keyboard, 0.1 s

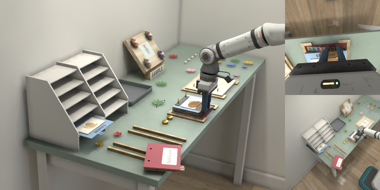R 281 781 1727, -1 100 0, -46 0 -89, 26. Base. Camera 823, 1 39 92, 100 -3 0

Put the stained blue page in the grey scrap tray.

-
